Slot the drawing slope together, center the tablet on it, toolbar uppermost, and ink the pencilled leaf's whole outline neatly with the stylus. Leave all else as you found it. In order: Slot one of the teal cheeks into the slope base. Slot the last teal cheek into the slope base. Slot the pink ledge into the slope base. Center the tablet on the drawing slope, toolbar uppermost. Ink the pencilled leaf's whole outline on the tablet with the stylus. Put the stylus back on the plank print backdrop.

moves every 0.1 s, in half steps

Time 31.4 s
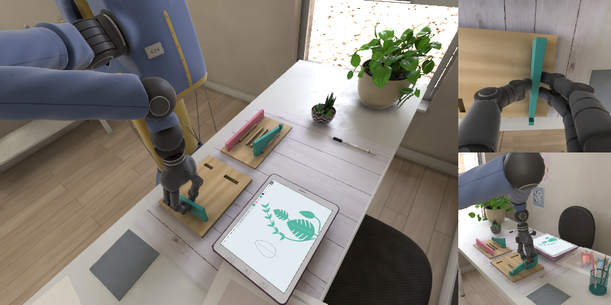C546 R450656351496600492437491423005t500486676i515514678m485514678e361526327

R498498501500498500500
R497500502
R500504504
R502508503500502500500
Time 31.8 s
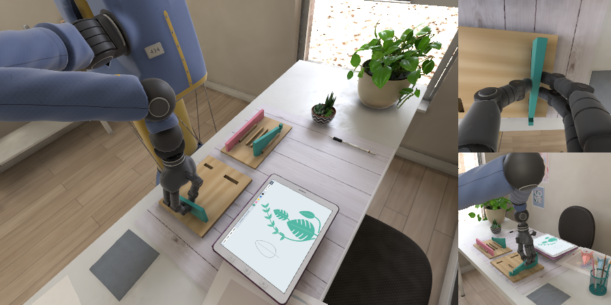C546 R449656351496600492437491422005t500486676i515514678m485514678e361526327

R502508503
R499506503
hold
hold
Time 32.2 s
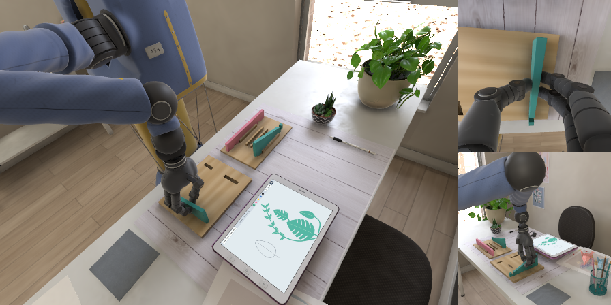C546 R450658351496600493437492423005t500486676i515514678m485514678e361527326

R499496503
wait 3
R501498502t500518492i500485494m500485494
Rt500505498i500495499m500496499
Rt500499500i500501500m500501500
Rt500498500i500502500m500502500
Rt500497500i500503500m500503500
